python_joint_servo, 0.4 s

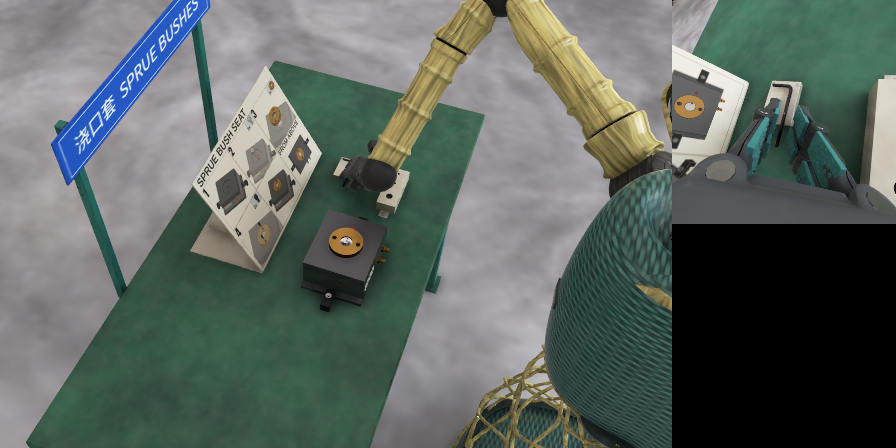R joints 119 38 28 117 -125 -72 8, 722 -371 42, 41 -55 -73, -86 3 -51, 20. Torso joints 654. Camera 392 901 1477, 17 -60 -78, -95 -31 2
arm.servo_j([2.081, 0.655, 0.497, 2.047, -2.179, -1.257, 0.148])
arm.gripper.move(0.020)
torso.move(0.654)

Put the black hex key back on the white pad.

arm.servo_j([2.209, 0.694, 0.500, 2.131, -2.106, -1.304, 0.094])
arm.gripper.move(0.082)
